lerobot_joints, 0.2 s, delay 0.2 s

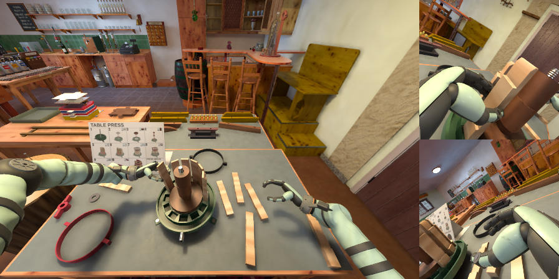R joints 1 40 -4 100 132 -50 15, 424 -226 141, 1 99 -17, 100 -1 2, 43, tips 13 12 104, 20 67 105, 5 66 105. L joints 81 55 -124 68 20 84 96, 481 184 162, -48 -86 -15, -87 49 -3, 25, tips 12 -21 104, 20 -58 105, 6 -58 105. Torso joints 250. Base. Head 0 32. Camera 122 0 632, 79 0 -62, 0 -100 0
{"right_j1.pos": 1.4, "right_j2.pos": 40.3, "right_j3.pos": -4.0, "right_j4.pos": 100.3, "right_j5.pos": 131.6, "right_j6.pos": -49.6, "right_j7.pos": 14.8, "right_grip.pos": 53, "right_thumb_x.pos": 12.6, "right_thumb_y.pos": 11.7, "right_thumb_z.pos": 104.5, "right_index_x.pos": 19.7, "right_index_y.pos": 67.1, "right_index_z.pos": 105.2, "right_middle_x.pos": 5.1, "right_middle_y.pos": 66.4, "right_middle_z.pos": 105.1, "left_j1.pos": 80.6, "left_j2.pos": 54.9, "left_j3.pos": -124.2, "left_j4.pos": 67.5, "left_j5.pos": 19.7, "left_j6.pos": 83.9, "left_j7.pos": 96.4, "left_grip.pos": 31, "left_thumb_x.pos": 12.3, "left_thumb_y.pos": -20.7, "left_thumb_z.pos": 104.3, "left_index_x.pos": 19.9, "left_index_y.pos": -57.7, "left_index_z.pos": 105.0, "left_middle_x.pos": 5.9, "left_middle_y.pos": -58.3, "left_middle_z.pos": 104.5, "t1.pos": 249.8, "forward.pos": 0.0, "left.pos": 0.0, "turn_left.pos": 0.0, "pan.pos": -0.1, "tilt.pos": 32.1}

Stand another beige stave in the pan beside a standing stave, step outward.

{"right_j1.pos": 1.5, "right_j2.pos": 40.4, "right_j3.pos": -4.1, "right_j4.pos": 100.6, "right_j5.pos": 131.4, "right_j6.pos": -49.4, "right_j7.pos": 15.1, "right_grip.pos": 53, "right_thumb_x.pos": 12.8, "right_thumb_y.pos": 11.7, "right_thumb_z.pos": 104.5, "right_index_x.pos": 19.6, "right_index_y.pos": 67.0, "right_index_z.pos": 105.2, "right_middle_x.pos": 5.0, "right_middle_y.pos": 66.5, "right_middle_z.pos": 105.1, "left_j1.pos": 82.5, "left_j2.pos": 56.3, "left_j3.pos": -122.9, "left_j4.pos": 71.1, "left_j5.pos": 19.0, "left_j6.pos": 75.8, "left_j7.pos": 100.4, "left_grip.pos": 13, "left_thumb_x.pos": 14.7, "left_thumb_y.pos": -42.4, "left_thumb_z.pos": 97.4, "left_index_x.pos": 18.7, "left_index_y.pos": -47.2, "left_index_z.pos": 102.1, "left_middle_x.pos": 5.3, "left_middle_y.pos": -48.6, "left_middle_z.pos": 101.2, "t1.pos": 248.8, "forward.pos": 0.0, "left.pos": 0.0, "turn_left.pos": 0.0, "pan.pos": -0.3, "tilt.pos": 32.1}
